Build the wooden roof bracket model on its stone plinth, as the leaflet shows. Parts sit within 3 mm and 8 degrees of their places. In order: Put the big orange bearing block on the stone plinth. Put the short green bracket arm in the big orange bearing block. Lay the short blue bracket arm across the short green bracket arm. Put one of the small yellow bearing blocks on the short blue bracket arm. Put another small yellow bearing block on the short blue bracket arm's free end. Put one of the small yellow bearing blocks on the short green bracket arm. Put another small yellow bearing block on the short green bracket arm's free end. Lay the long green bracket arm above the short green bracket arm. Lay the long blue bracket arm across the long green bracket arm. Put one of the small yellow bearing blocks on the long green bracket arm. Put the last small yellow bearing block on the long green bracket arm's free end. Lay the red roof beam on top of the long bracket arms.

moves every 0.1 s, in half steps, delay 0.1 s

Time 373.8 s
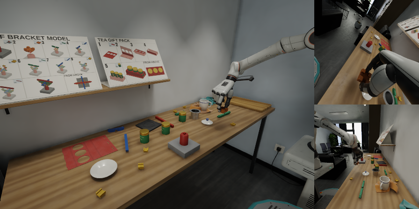C520 R606593489501600500416501446025t521534676i522597678m509563589r486560580l469560572e680487429

R419474435497496503500
R417476436
R414478433500496503500
R419480435500496503500
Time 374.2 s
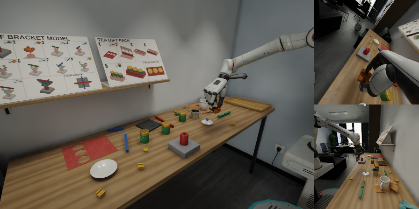C520 R587588474501600500417501444025t521534676i522597678m509563589r486560580l469560572e675487425

R417484433499496504500
R419486435
R416488435500498503500
R417492436500496503500
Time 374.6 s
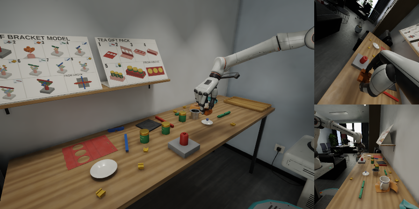C520 R568585459501600499418501442025t521534676i522597678m509563589r486560580l469560572e668489422

R416498435499496504500
R420510436499498504500
R422522437499498504500
R427536443499496504500
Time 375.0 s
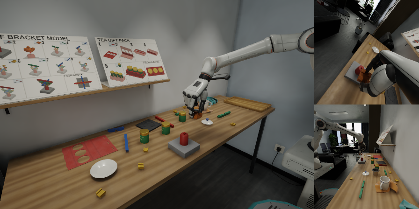C520 R549587444501600499420501440025t521534676i522597678m509563589r486560580l469560572e657494421

R435546450
R454550465
R474544481
R491524495
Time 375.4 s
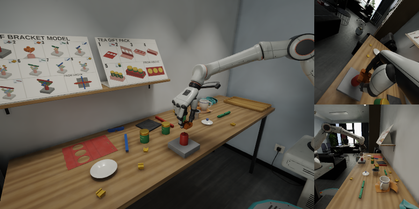C520 R537597435501600499421500439025t521534676i522597678m509563589r486560580l469560572e648500420

R501506499500500503500
Rt503518496m500501499r499501499
hold
hold
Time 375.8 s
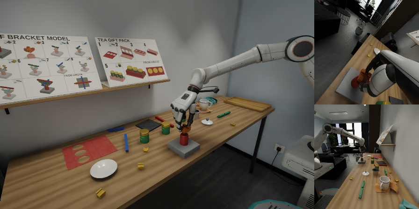C520 R536599434500600499421499439026t522534676i522597678m509564589r486560579l469560572e648500420

hold
R503498503
hold
hold
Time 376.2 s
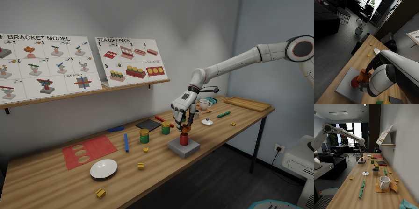C520 R536599435500600499421499439026t523534676i522597678m509564589r485561579l469560572e648500421

R504496498t501518496r500501500
hold
hold
R501502501500496500500
R503506503
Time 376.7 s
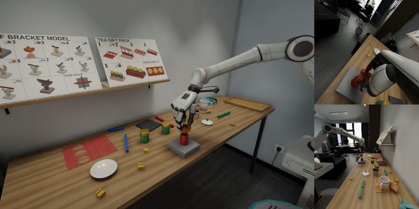C520 R536599434500600499421499438026t522534676i522597678m509564589r486561579l469560572e648500421

R503506503500498500500
R503504500
R501506499
R503508500
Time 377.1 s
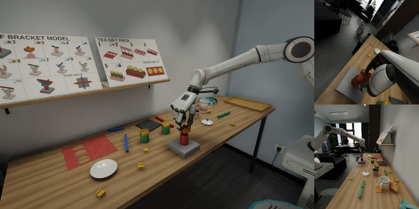C520 R536601435500600499422499437026t522534676i522597678m509564589r486561579l469560572e647501421

R503508500
R503506500t500518496
R503506500
R503504500
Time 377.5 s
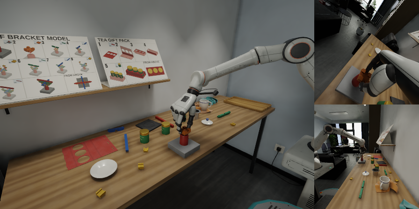C520 R536603435500600499422499437026t522534676i522597678m509564589r486561579l469560572e647501422

R503502500
hold
hold
R503498500t500509498i501491498
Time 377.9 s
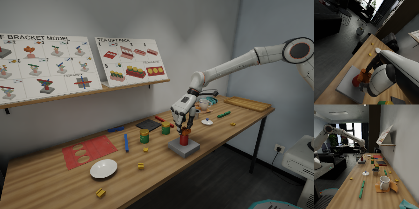C520 R536603435500600499422499437026t522534676i522597678m509564589r486561579l469560572e647501422

Rt500499500i500499500
Ri500501500
Rt500499500i500501500
Rt500498500i500502500
Rt500497500i500502500
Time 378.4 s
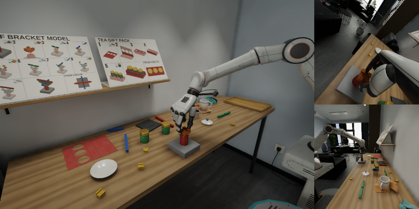C520 R536603435500600499422499437029t522532677i522599678m509564589r486561579l469560572e647501422

R501496499t500492500i500509500m500498506r500498505l501498504
Rt500494500i500508500m500497510l500498504
Rm500498512r500497509l501497508
Rm500500509r500499506l500499505
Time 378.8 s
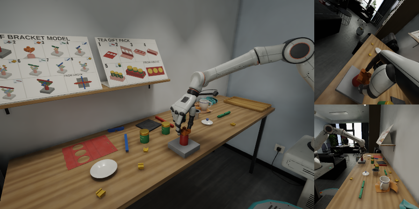C520 R536603435500600499422499437038t522525677i522608678m509561596r486559584l469558576e647501422

R503494500m500501506r500500505l500500504
R503480500m500500504r500500503l501500502
R504462504t499504500i500497500r500499505l501499504
R508448527500510500500t499510500i500491500
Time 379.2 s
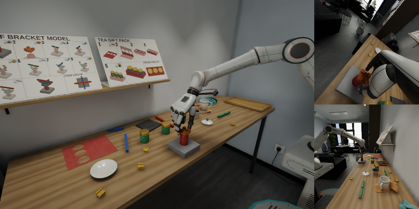C520 R536601435500600499422499437039t522525677i522608678m509562605r486558591l469556582e648500421

R510442556500520500500t500512500i500488500
R515446577500528500500t500502500i500498500
R518458586500532500500t500507499i500493499m500500498r500500498l501500498
R519474591500532500500t500502500i500496500m500501500r500500499l501500500
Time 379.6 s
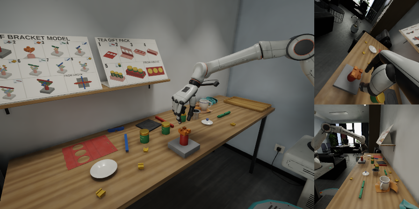C520 R538589448500600498413499451026t522534677i522600678m509561605r486557594l470556584e653497424

R519492597500534500500m500500501r500500501
R517504598503536500500i500498500r500500501l500500501
R517506596503536500500t501508499i501491498m500500498r500500498l500500498
R517508596501534501500t500501500i500497499m499500500r500500499l500500501
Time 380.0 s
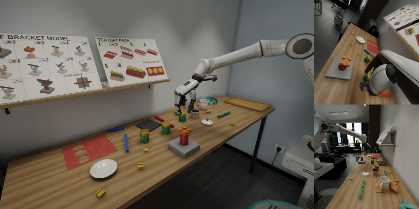C520 R541588467500600498404499473020t522537676i522595678m509561605r486557594l470556584e655497427

R517514598503536500500t500506499i500494499m500500498r500500498l500500499
R519518600503536500500t499497501i499505501m500500502r500500501l500500501
R519520597503536500500i499504501
R519522597504536501500
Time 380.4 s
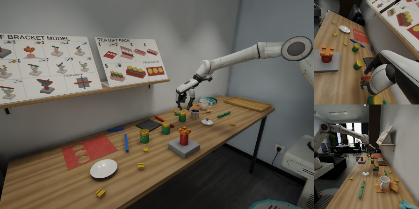C520 R544591489500600498400500499013t522542676i522590677m509561604r486557592l469556584e656500433

R517526596504534501500r500500501
R516528594503534500500
R517532598503536500500
R517532596504534501500
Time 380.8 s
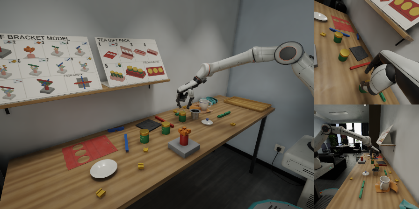C520 R548598513500600497404501530018t521538677i522594678m509562606r486557594l469555584e654507442

R517534596504536501500
R517536593503536500500
R516538594503534500500
R516540594504534498500
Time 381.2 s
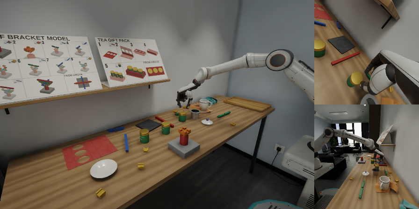C520 R551606534500600497416501554018t521538677i522594678m509562606r486557594l469555584e651517451

R516540594504534498500
R514538587504532501500
R516538586504532501500
R512536560504522501500
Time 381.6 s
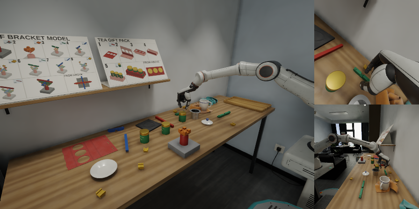C520 R555615555500600497432502574018t521538677i522594678m509562606r486557594l469555584e648533460

R507530537504514498500
R503516517
R500504503
hold
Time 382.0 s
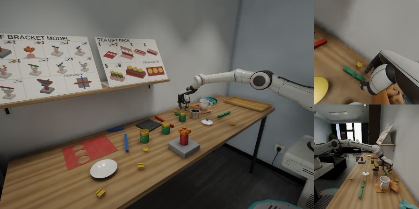C520 R556620562500600499439501580018t521538677i522594678m509562606r486557594l469555584e647540462

R500498497501500501500
hold
hold
R501514501
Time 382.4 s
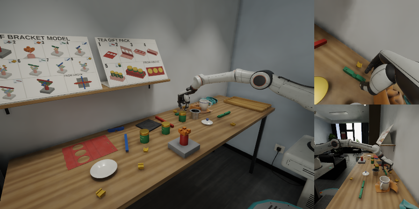C520 R556620562500600499439500580018t521538677i522594678m509562606r486557594l469555584e647539462

R503530503
R504538501
R503528500t500504500i500497500
R503516500t500507500i500495500
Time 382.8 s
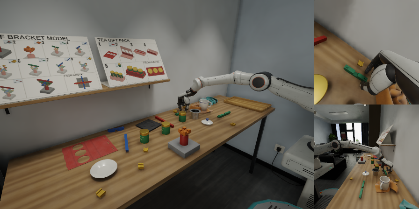C520 R556626563500600499439501580018t521538677i522594678m509562606r486557594l469555584e646543463

R503508500i500495500
Rt500506500i500495500
R501498499t500505500i500495500
Rt500505500i500494500
